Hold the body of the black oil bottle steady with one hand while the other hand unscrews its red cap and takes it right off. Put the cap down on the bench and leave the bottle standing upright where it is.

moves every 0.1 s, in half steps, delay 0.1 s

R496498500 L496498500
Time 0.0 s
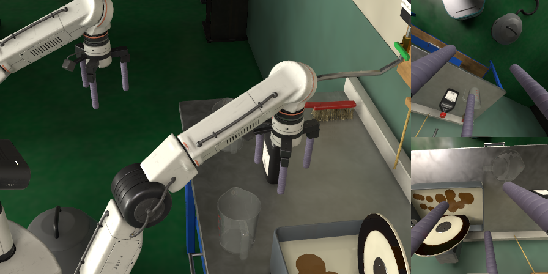C538 R549722504500600500421500561116e470704466 L433720583500600500421500561116e350702555

R496494500 L496496500
R496486500e504492504 L498488498e504490502
R498478498e502478502 L498476498e504478504
R496466498e502468502 L496466500e504468504
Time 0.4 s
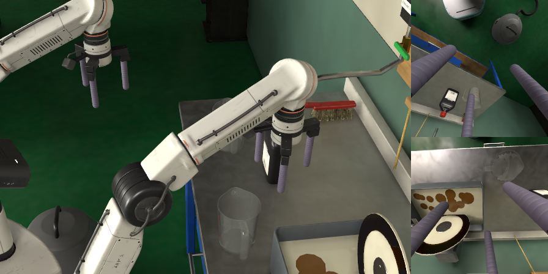C538 R549720504500600500421500561116e470701466 L433717583500600500421500561116e350699555

R496456498e506466505 L496458500e504464502
R496448500e509466507 L496450500e508460497
R498448500e511466507 L496448500e511458495
R498452500e509464507 L498452498e508460499
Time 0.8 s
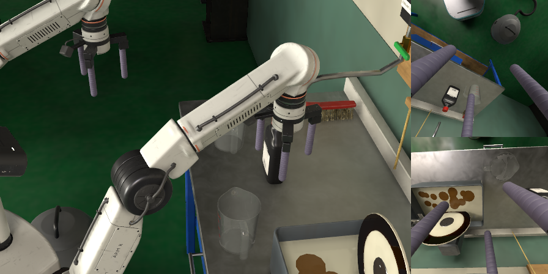C538 R549709504500600500421500561116e471693466 L433707583500600500421500561116e351690554

R496456500e506462505 L498456500e506460503
R496458500e504462504 L496458500e504460502
R496456500e504462504 L496458500e504460502
R496456500e504462504 L496456500e504460502
